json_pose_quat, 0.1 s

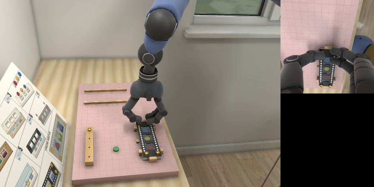R 707 -77 915, 1 0 -100, -97 -24 -1, 13, tips 0 -18 159, 15 17 161, -15 17 160. Camera 691 642 1502, 4 -84 -55, -99 -9 6
{"arm": {"position": [0.707, -0.077, 0.915], "rotation": [0.003, -0.786, 0.618, -0.002], "gripper": 0.013, "thumb": [0.000, -0.018, 0.159], "index": [0.015, 0.017, 0.161], "middle": [-0.015, 0.017, 0.160]}}

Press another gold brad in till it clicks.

{"arm": {"position": [0.706, -0.078, 0.907], "thumb": [0.000, -0.019, 0.159], "index": [0.015, 0.017, 0.160]}}
